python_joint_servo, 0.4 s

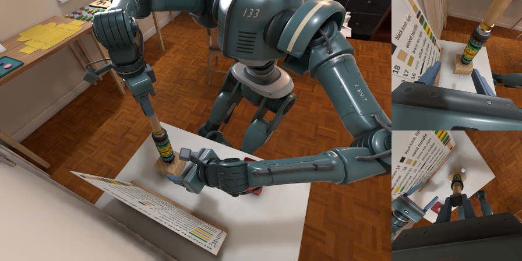R joints 105 -2 -89 61 -77 97 -111, 495 60 367, 0 0 -100, -8 -100 0, 25. L joints 56 63 -65 101 114 -47 127, 497 189 221, 27 -75 -61, -94 -34 0, 74. Torso joints 374. Base. Camera 580 454 728, -31 -53 -79, -80 59 -8
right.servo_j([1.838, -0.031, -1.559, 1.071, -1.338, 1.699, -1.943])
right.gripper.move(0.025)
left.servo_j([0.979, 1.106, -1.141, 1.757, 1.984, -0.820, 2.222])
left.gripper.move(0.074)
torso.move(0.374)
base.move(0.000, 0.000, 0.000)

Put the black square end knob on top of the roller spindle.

right.servo_j([1.813, -0.017, -1.569, 1.127, -1.350, 1.671, -1.907])
right.gripper.move(0.016)
left.servo_j([0.979, 1.105, -1.141, 1.755, 1.985, -0.820, 2.221])
